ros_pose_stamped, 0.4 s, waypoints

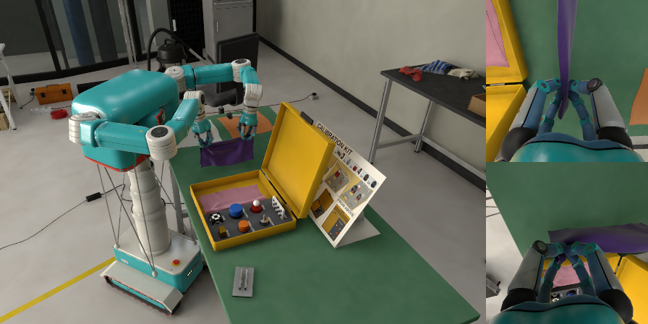R 329 81 142, 11 10 -99, 99 -3 10, 3, tips 0 -9 120, 4 0 118, 0 8 120, -11 0 121. L 457 207 142, -11 -10 -99, -99 2 11, 4, tips 0 10 121, 8 0 120, 0 -8 121, -8 0 120. Base. Camera 1100 -1032 952, -39 73 -56, 89 46 -1
right_pose: {position: {x: 0.3286, y: 0.0815, z: 0.1415}, orientation: {x: 0.713, y: 0.698, z: 0.075, w: 0.000}}
right_gripper: {position: 0.0028}
right_thumb: {thumb_x: 0.0000, thumb_y: -0.0087, thumb_z: 0.1205}
right_index: {index_x: 0.0037, index_y: 0.0000, index_z: 0.1176}
right_middle: {middle_x: 0.0000, middle_y: 0.0076, middle_z: 0.1200}
right_ring: {ring_x: -0.0110, ring_y: 0.0000, ring_z: 0.1207}
left_pose: {position: {x: 0.4566, y: 0.2071, z: 0.1418}, orientation: {x: 0.700, y: -0.710, z: -0.002, w: 0.076}}
left_gripper: {position: 0.0045}
left_thumb: {thumb_x: 0.0000, thumb_y: 0.0096, thumb_z: 0.1208}
left_index: {index_x: 0.0076, index_y: 0.0000, index_z: 0.1201}
left_middle: {middle_x: 0.0000, middle_y: -0.0082, middle_z: 0.1206}
left_ring: {ring_x: -0.0083, ring_y: 0.0000, ring_z: 0.1203}
base: {forward: 0.0000, left: 0.0000, turn_left: 0.000}

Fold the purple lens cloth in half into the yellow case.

right_pose: {position: {x: 0.3286, y: 0.0607, z: 0.1542}, orientation: {x: 0.706, y: 0.705, z: 0.068, w: 0.000}}
right_gripper: {position: 0.0000}
right_thumb: {thumb_x: 0.0000, thumb_y: 0.0022, thumb_z: 0.1142}
right_index: {index_x: -0.0081, index_y: 0.0000, index_z: 0.1096}
right_middle: {middle_x: 0.0000, middle_y: -0.0088, middle_z: 0.1090}
right_ring: {ring_x: 0.0088, ring_y: 0.0000, ring_z: 0.1086}
left_pose: {position: {x: 0.4538, y: 0.1890, z: 0.1554}, orientation: {x: 0.707, y: -0.703, z: 0.000, w: 0.070}}
left_gripper: {position: 0.0000}
left_thumb: {thumb_x: 0.0000, thumb_y: -0.0014, thumb_z: 0.1143}
left_index: {index_x: -0.0100, index_y: 0.0000, index_z: 0.1081}
left_middle: {middle_x: 0.0000, middle_y: 0.0104, middle_z: 0.1082}
left_ring: {ring_x: 0.0103, ring_y: 0.0000, ring_z: 0.1081}
base: {forward: -0.0001, left: 0.0000, turn_left: -0.001}
